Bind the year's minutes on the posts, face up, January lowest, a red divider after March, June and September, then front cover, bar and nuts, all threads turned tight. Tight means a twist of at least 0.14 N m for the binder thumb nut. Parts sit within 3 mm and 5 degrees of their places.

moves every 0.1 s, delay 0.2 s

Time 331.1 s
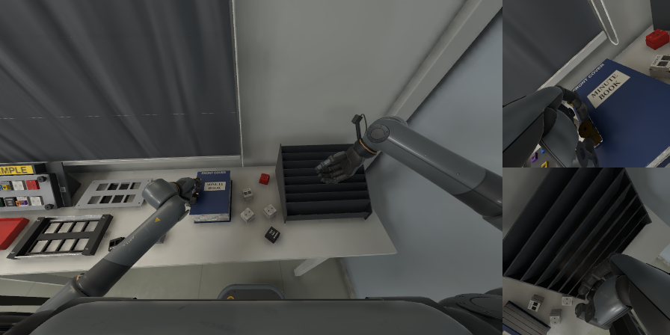C551 R562615343413550497550587502013t517532623i525562625m506561625r486562621e624565258 L440653338501600499503499400016t517477608i526432609m506457573r487459564e401608232 E500550

L502500498499441501500i500504500
L503500498500447501500i500504500
L503500499500467501500i500504500
L501500500499493501500i500504501
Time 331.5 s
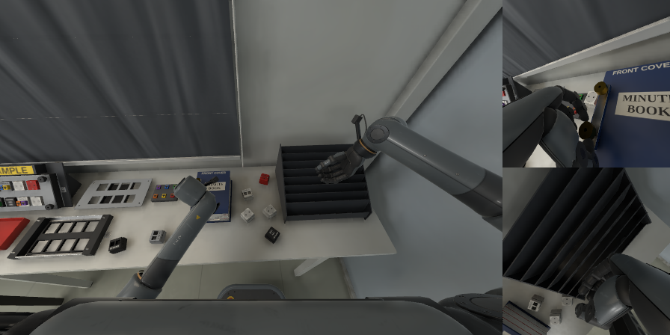C551 R562615343413550497550587502013t517532623i525562625m506561625r486562621e623565258 L439653337501600500579499438015t517477608i526434609m506456575r487460566e427620238 E500550

L498500501499524501500i500504500e474497489
L498500501500548500500i499505500
L498500501500558500500t501497499i500502498
L499500501500559500500t500494498i500503497m500500497r500500497e439476479
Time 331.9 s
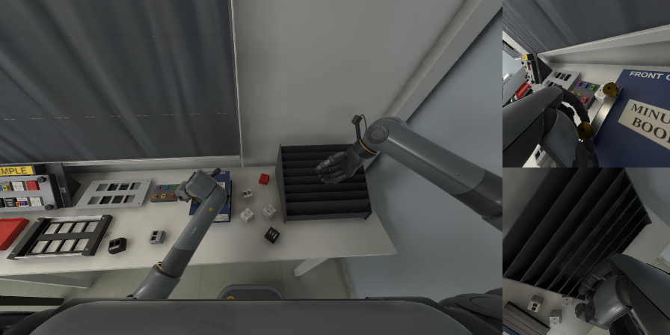C551 R562615343413550497550587502013t517532623i525562625m506561625r486562621e623565257 L440653337500600500586500449013t517477608i525439609m506456575r487460567e431621240 E500550

L501500502501559500500t501491497i500505496
L502499503501559499500t500493498m500500497r500500497
L502499503500558499500t500494498i499508497m500500497r500500497
L502499502500556499500m500500497r500500497
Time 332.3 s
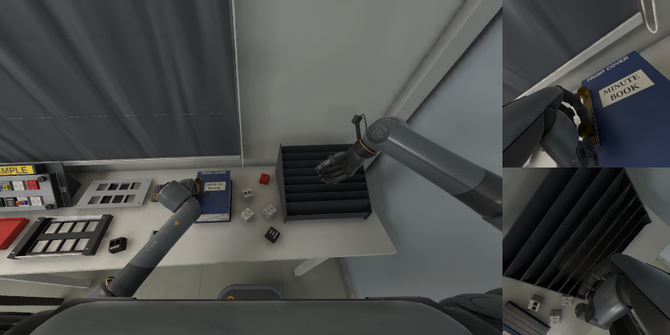C551 R562615343413550497550587502013t517532623i525562625m506561625r486562621e624565258 L440654337499600499518500402010t518474607i525439608m506456572r487460564e407612232 E500550

L502499502500554499500m500500497r500500497
L502499501500551499500
L502500501500550499500i499508497m500500497r500499497e488469540
L502500501500550499500
